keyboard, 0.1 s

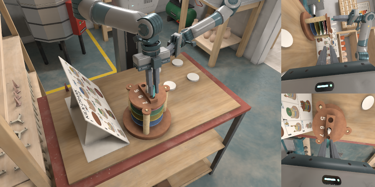R 48 573 595, 8 98 -16, 90 0 44, 13. L 104 635 912, -63 6 -77, -4 -100 -4, 14. Base. Camera 1640, 0 70 71, 100 1 0

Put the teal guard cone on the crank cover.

R> f2 x13
